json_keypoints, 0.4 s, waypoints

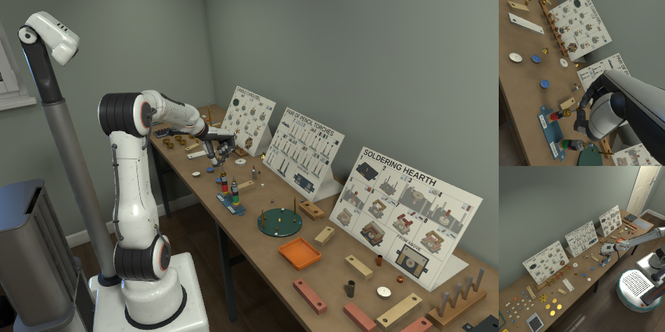R 392 503 168, 20 -13 -97, 71 70 5, 0, tips 24 53 155, 26 78 156, 9 62 96, -14 59 85, -31 57 77. Base. Camera 153 -734 827, 24 85 -48, 95 -30 -7
{"arm": {"points": [368.2, 517.9, 285.0, 384.9, 495.6, 167.9, 399.1, 509.6, 168.9], "thumb": [24.4, 52.5, 155.2], "index": [26.5, 78.0, 156.5], "middle": [9.5, 61.9, 95.6], "ring": [-13.9, 58.8, 85.0], "little": [-30.8, 56.9, 77.2]}, "base": [0.0, 0.0, 0.000]}

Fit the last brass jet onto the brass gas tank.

{"arm": {"points": [371.4, 517.5, 282.0, 387.3, 495.6, 164.7, 401.5, 509.6, 165.7], "thumb": [24.7, 55.0, 154.0], "index": [26.7, 75.1, 155.4], "middle": [9.4, 62.0, 95.3], "ring": [-14.1, 59.0, 84.5], "little": [-30.5, 56.8, 77.2]}, "base": [0.2, -0.2, 0.000]}
